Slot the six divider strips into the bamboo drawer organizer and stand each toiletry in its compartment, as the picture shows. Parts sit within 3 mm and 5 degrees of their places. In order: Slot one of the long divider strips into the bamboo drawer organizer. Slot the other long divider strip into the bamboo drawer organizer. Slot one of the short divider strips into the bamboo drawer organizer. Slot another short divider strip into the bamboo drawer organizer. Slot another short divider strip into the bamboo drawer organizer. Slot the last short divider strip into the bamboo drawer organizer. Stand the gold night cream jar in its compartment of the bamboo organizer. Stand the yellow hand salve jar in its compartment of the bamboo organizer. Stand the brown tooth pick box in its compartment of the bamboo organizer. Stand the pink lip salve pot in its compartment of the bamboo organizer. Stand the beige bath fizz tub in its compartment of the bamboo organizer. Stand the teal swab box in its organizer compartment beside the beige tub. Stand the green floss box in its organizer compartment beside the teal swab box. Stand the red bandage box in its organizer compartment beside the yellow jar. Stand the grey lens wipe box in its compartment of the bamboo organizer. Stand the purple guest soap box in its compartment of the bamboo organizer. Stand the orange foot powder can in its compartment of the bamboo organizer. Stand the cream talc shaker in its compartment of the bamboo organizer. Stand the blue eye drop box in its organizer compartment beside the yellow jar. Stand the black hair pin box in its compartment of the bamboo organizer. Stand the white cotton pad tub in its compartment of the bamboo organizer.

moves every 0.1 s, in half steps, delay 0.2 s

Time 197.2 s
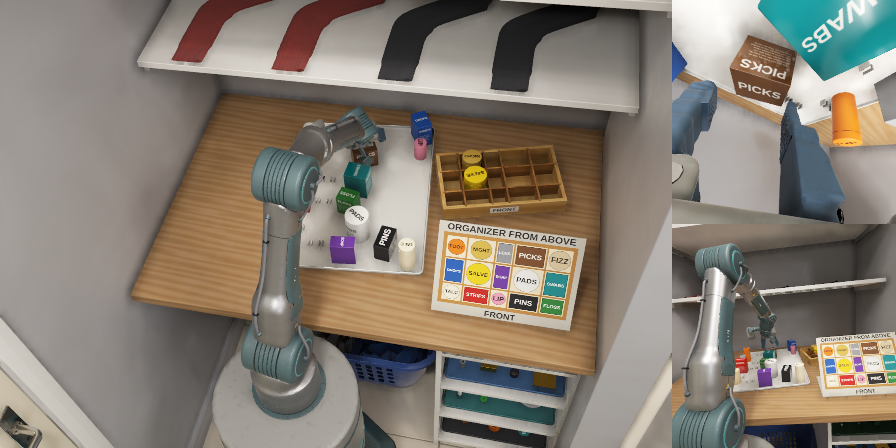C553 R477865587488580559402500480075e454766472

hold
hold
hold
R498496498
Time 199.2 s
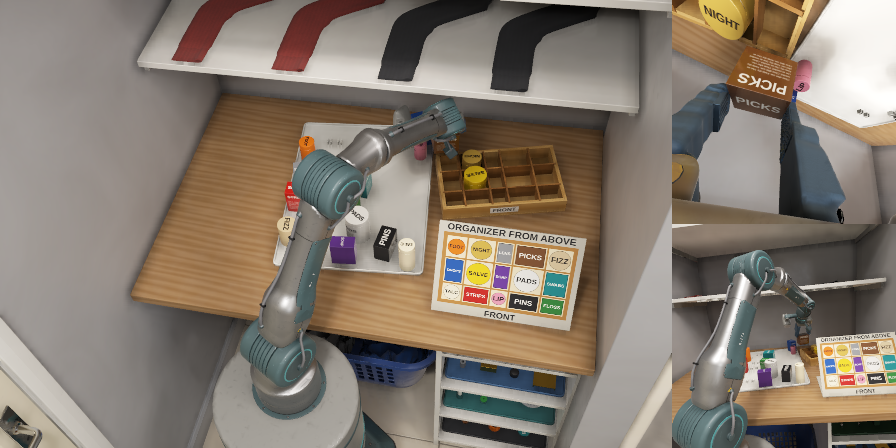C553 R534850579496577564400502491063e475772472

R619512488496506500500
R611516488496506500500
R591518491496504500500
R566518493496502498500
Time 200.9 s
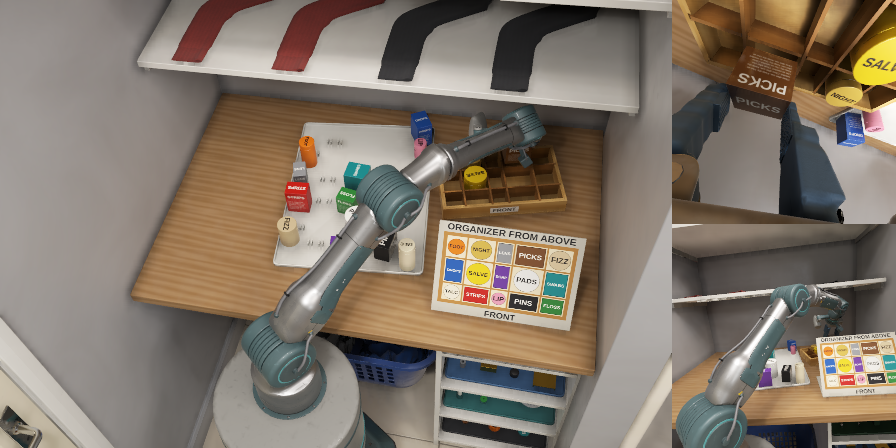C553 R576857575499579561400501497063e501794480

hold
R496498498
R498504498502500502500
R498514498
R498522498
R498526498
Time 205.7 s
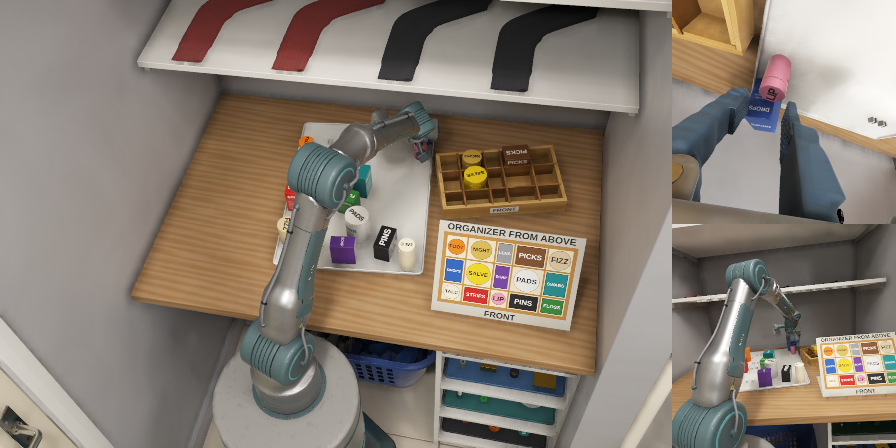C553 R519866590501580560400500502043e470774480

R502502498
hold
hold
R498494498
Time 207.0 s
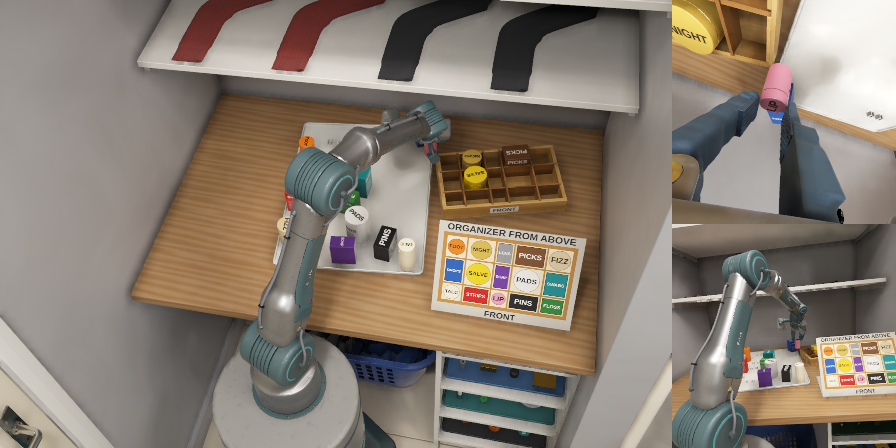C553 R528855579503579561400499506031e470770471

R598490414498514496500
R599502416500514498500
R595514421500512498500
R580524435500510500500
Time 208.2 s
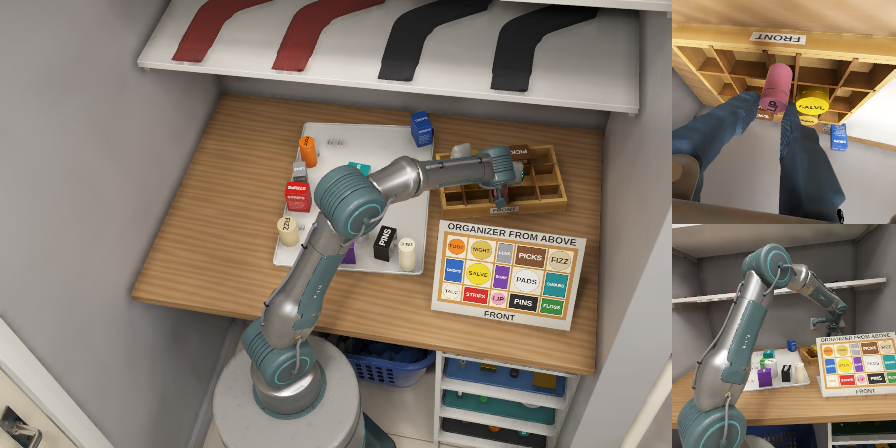C553 R567858546514580559403500523031e483772461

R496510499502500501500
R496520499
R497526497
R497530497
R498530499
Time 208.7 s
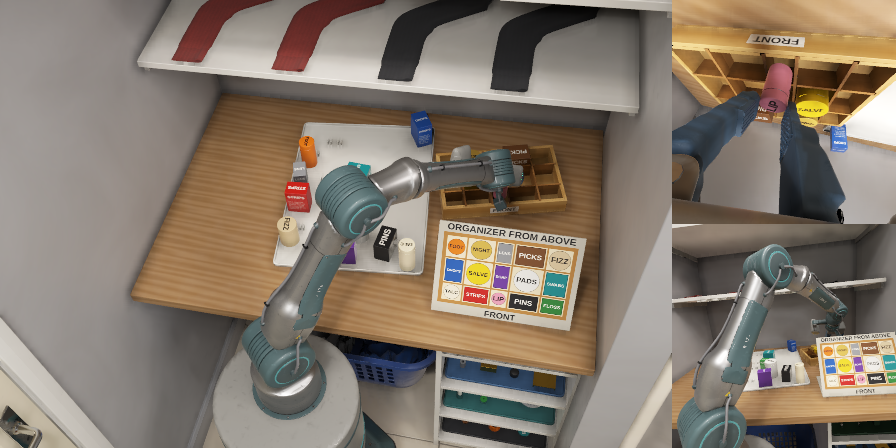C553 R567860546514579559403499523031e484772461

R498526499
R498520499
R498512499
R498506499
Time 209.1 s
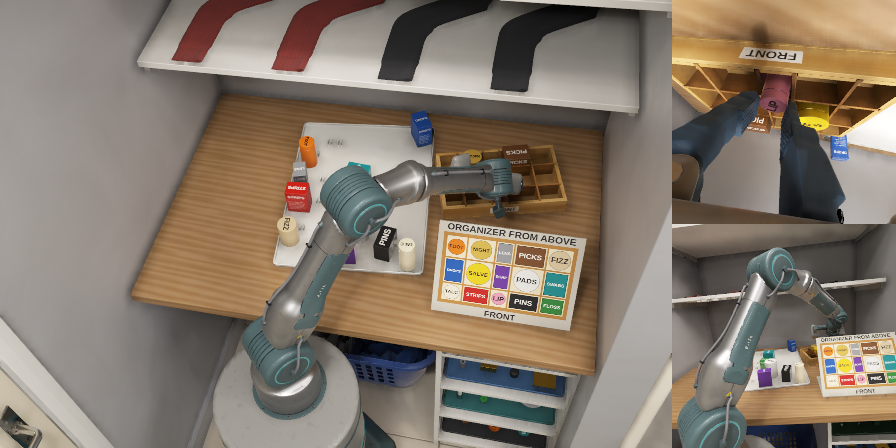C553 R567867546514579559403499523031e486774462

hold
R498498499
hold
hold
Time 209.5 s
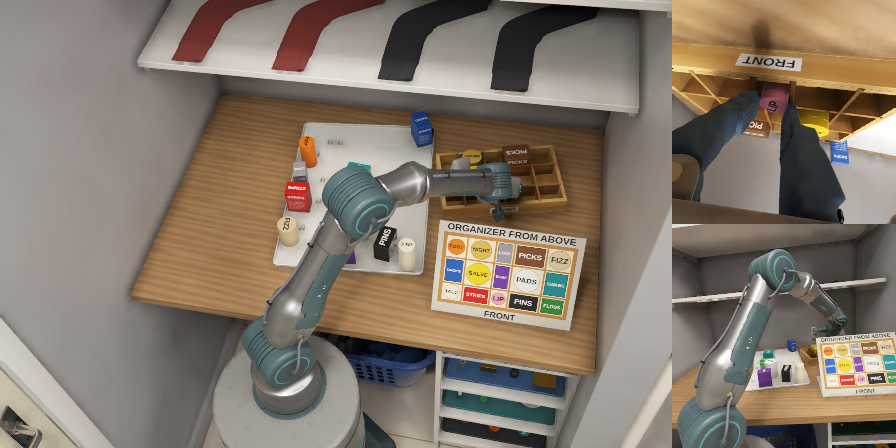C553 R567869545514579559403499523031e486774463

R498498499500500500510
R498498499500500500506
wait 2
R496494499
R494492500
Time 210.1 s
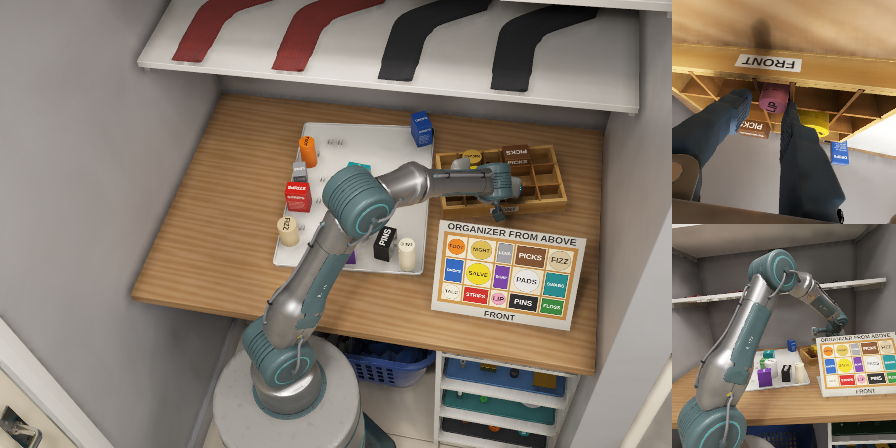C553 R567869545513579559403499523037e487774463

R494484500
R496474499
R487468497500502500521
R468474496500506500500
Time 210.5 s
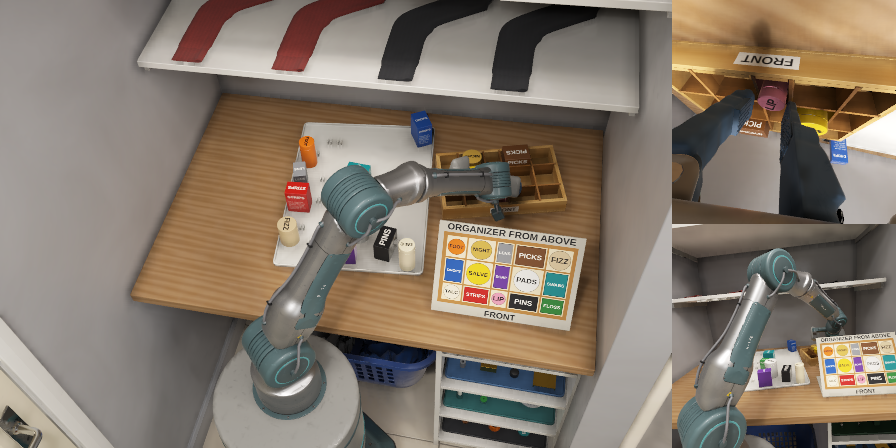C553 R567868546514579559403499523037e486774462

R440478493500512500500
R412480489500516500500
R389478486498520499500
R374480484496522501500
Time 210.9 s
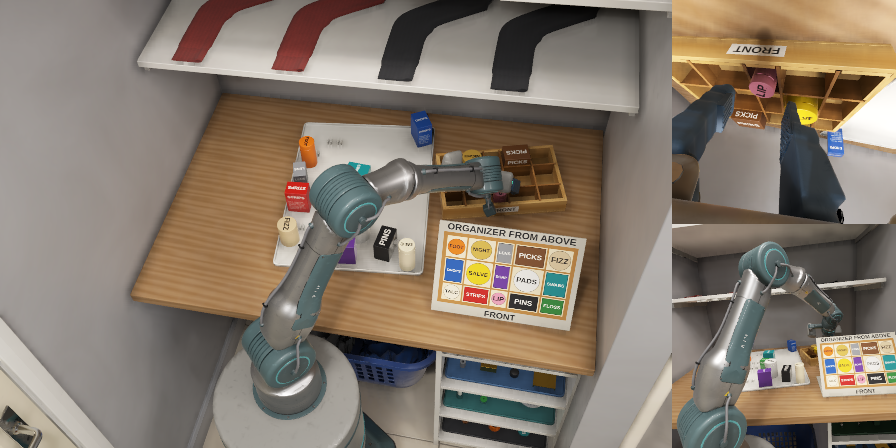C553 R561863545516579559404499528058e479770460

R374482483496524501500
R382484483496522502500
R393486485496518502500
R406488488498516501500
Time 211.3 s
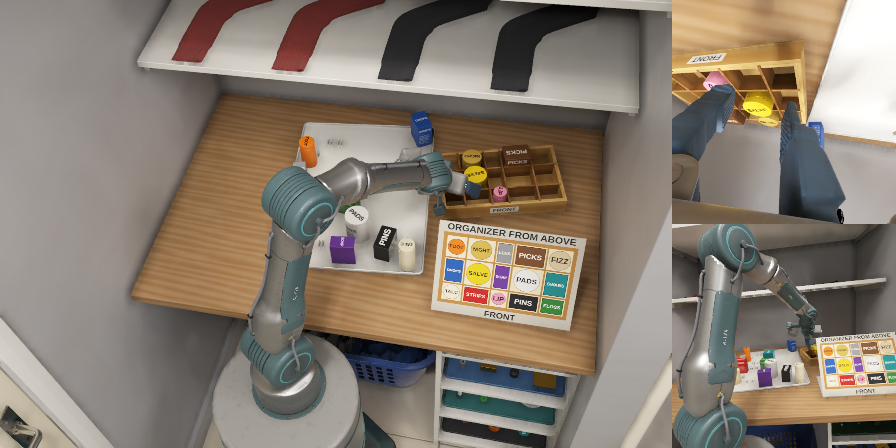C553 R536860542525580554410500543058e459761452

R416490489498516501500
R422492490501514502500
R428492491501514502500
R431494491500514500500
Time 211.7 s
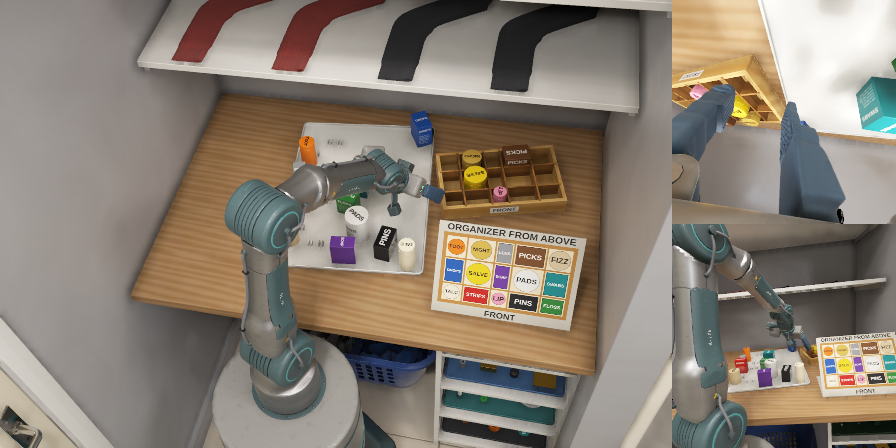C553 R516857540532581550416501554058e446758443

R431494490502512499500
R430494490503512500500
R427494490503514500500
R423496491503514497500
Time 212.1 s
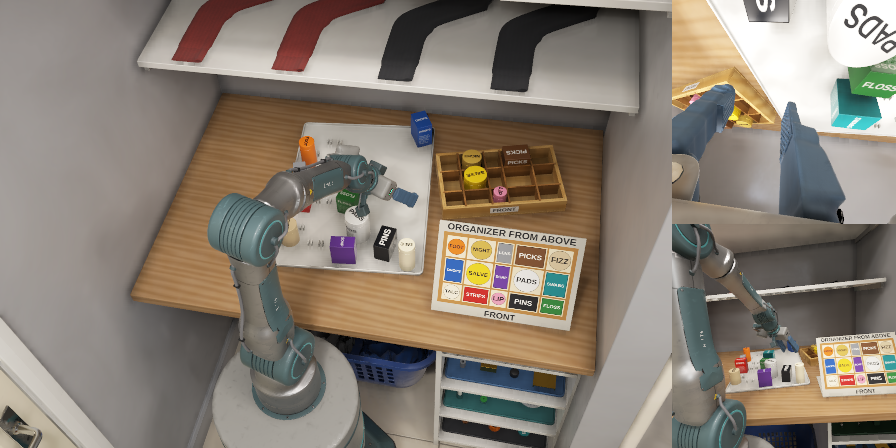C553 R502856538537580547421500561058e440757435

R416498488505514496500
R409496488504516496500
R403496487506518497500
R400498487506518497500
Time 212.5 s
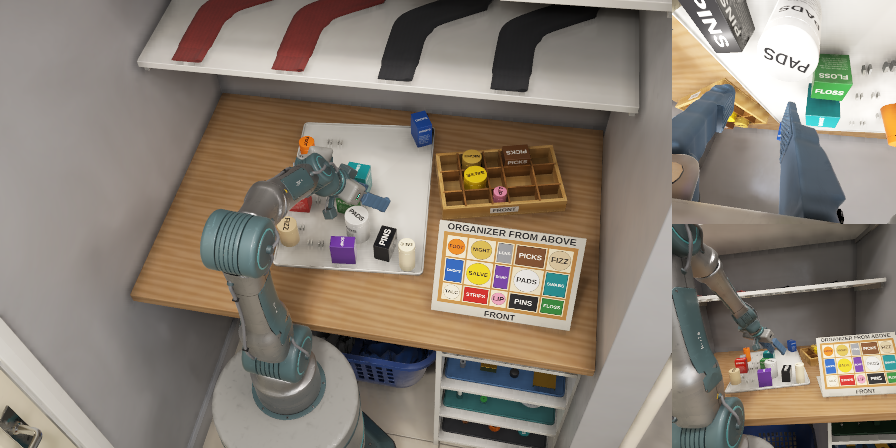C553 R485856536543578545427500569058e437757428

R398498486506518497500
R396498486503520497500
R393500485503520497500
R391502485502520497500
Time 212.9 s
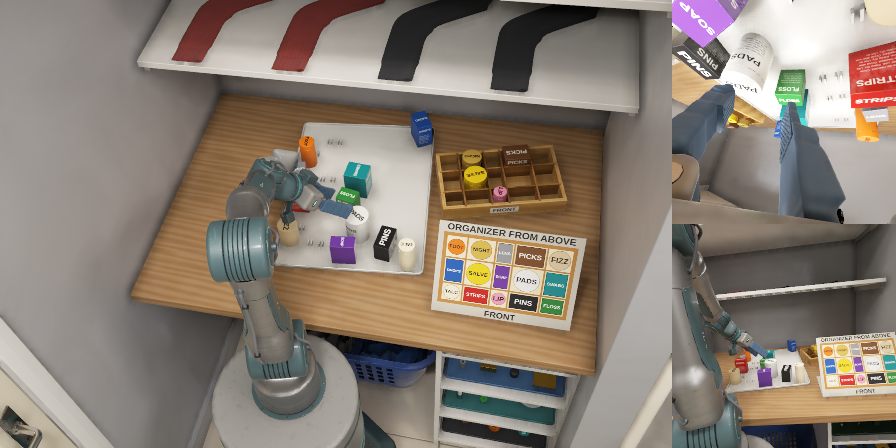C553 R465855534551575542437500578058e439757427

R405504485502518497500
R427506488501514498500
R456512492500508500500
R480520495499504502500
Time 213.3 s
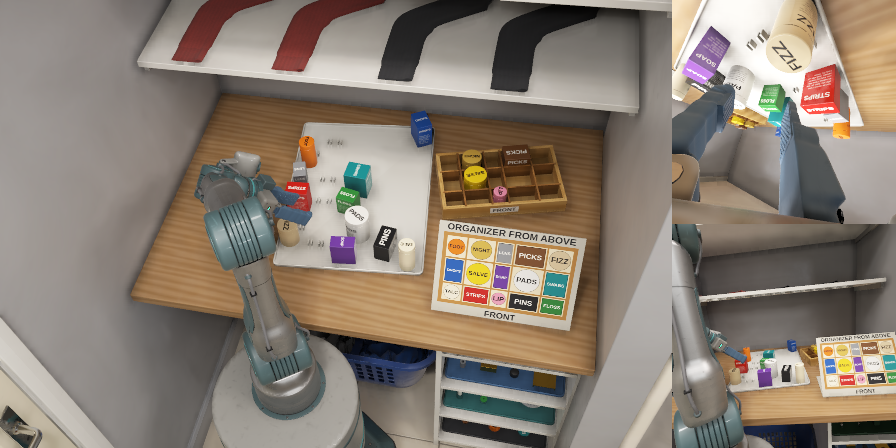C553 R443855531559572536448500585058e437757436

R497520496
R502512496
hold
hold
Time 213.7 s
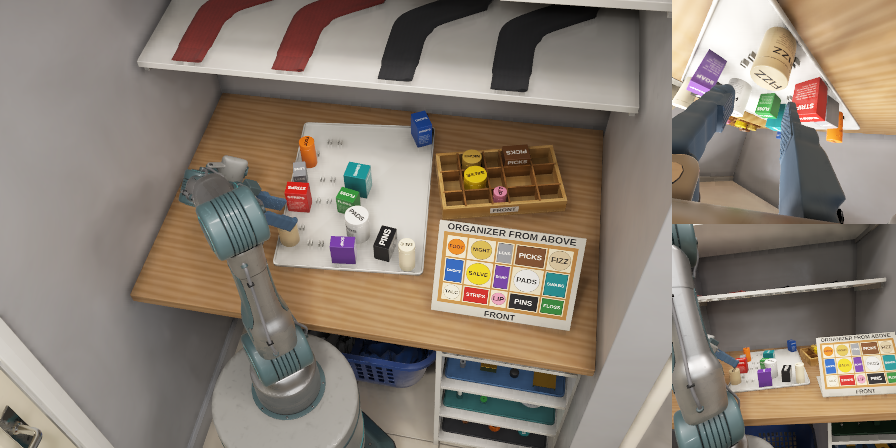C553 R437859531561572534451500587058e434758441

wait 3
R504498497
hold
hold
R501498498
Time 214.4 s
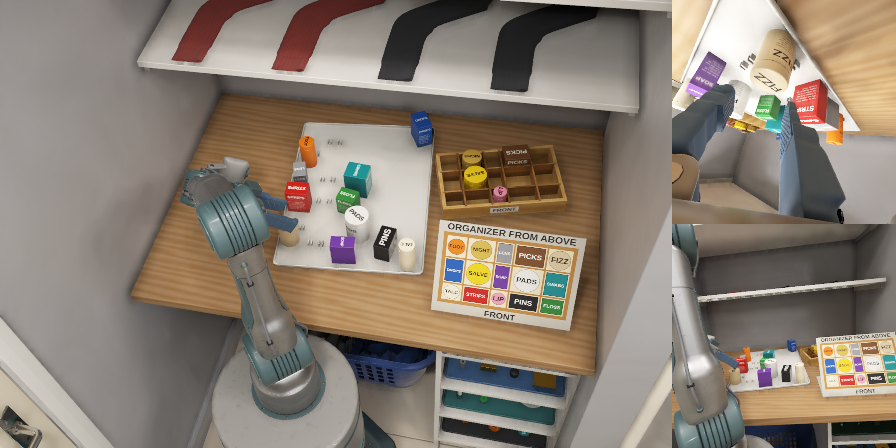C553 R437860531561572534451500587058e434758441

hold
R501500498
R501510498
R501520498
R501528498
R501532498
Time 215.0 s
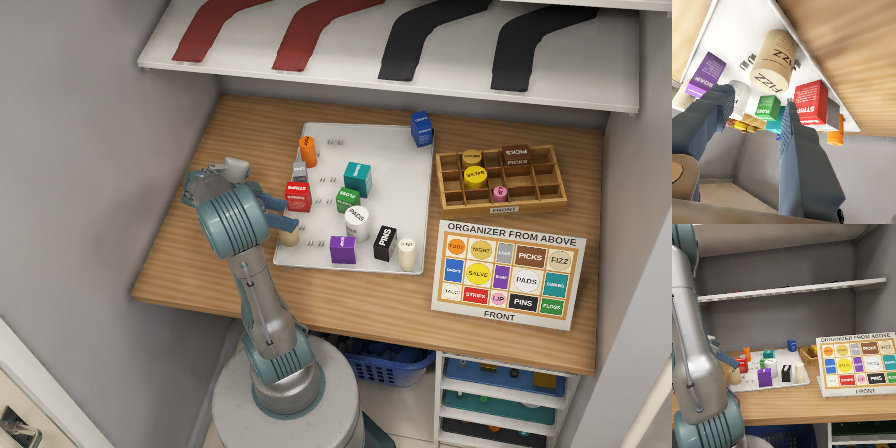C553 R438861531561572534451500587058e434758441

R503526495
R503514495500500500486
R501504494
hold
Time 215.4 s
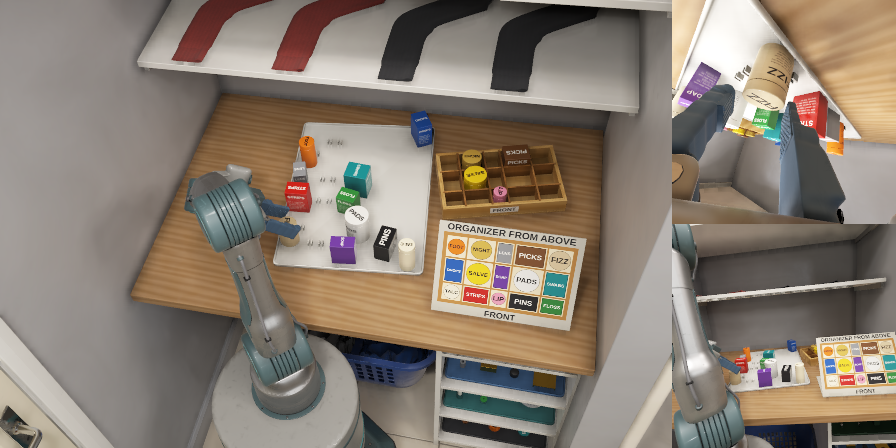C553 R438867531561572534452500587058e431758445

hold
R501496498
R501484498
R505470498500500500495
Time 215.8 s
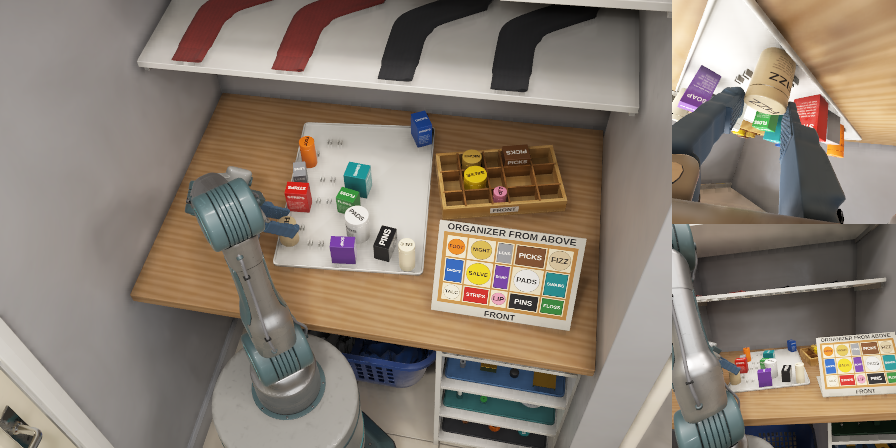C553 R438868530561572534451500587048e431758446

R516462504
R532462513
R560460525502502501500
R583454536
